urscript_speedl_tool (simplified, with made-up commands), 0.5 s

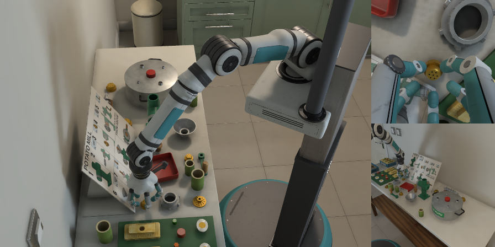R -144 1333 943, 0 100 0, -26 0 -97, 44, tips 0 -30 146, 29 -10 147, 18 24 147, -17 24 147, -29 -9 147. Base. Camera 1380, 0 71 71, 100 -1 0

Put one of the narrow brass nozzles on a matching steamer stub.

speedl(in_tool([0.001, 0.001, 0.038, 0.00, 0.00, 0.00]), a=5)
rq_move(197)
set_thumb([0.000, 0.005, 0.000])
set_index([-0.006, 0.002, -0.003])
set_middle([-0.004, -0.007, -0.002])
set_ring([0.004, -0.006, -0.002])
set_little([0.007, 0.004, -0.002])
set_base([0.000, 0.000, 0.000])
